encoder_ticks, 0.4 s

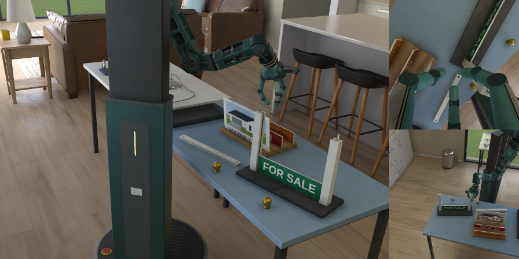R joints 94 21 95 29 -85 126, 94 -483 295, -8 -15 -99, -80 60 -3, 30, tips 0 -24 152, 20 11 152, -21 12 153. Torso joints 825. Base. Camera -1541 -537 890, 89 20 -41, 24 -97 3
3112,2291,3132,2379,1084,3477,30,0,-24,152,20,11,152,-21,12,153,825,0,0,2048

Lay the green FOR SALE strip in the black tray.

3227,2427,2966,2436,1049,3357,30,0,-24,152,20,12,152,-20,12,153,825,0,0,2048
